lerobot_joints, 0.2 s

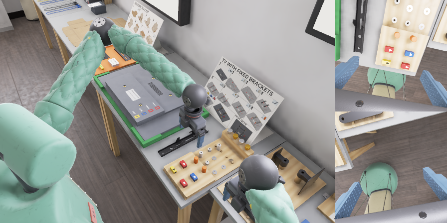R joints 104 68 -80 134 -70 103 -112, 520 -296 287, 0 0 -100, 0 -100 0, 110. L joints 117 38 -106 122 108 -81 79, 613 68 223, 0 1 -100, -1 -100 -1, 110. Torso joints 573. Camera 161 -462 1019, 39 61 -69, 84 -54 0
{"right_j1.pos": 103.7, "right_j2.pos": 68.0, "right_j3.pos": -79.6, "right_j4.pos": 133.6, "right_j5.pos": -70.4, "right_j6.pos": 102.8, "right_j7.pos": -111.7, "right_grip.pos": 100, "left_j1.pos": 116.8, "left_j2.pos": 37.9, "left_j3.pos": -105.9, "left_j4.pos": 121.6, "left_j5.pos": 108.1, "left_j6.pos": -80.7, "left_j7.pos": 78.8, "left_grip.pos": 100, "t1.pos": 573.4}

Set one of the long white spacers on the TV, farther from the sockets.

{"right_j1.pos": 103.7, "right_j2.pos": 67.9, "right_j3.pos": -79.7, "right_j4.pos": 133.6, "right_j5.pos": -70.4, "right_j6.pos": 102.8, "right_j7.pos": -111.6, "right_grip.pos": 100, "left_j1.pos": 116.5, "left_j2.pos": 36.3, "left_j3.pos": -105.6, "left_j4.pos": 121.3, "left_j5.pos": 108.2, "left_j6.pos": -80.0, "left_j7.pos": 80.1, "left_grip.pos": 100, "t1.pos": 573.9}
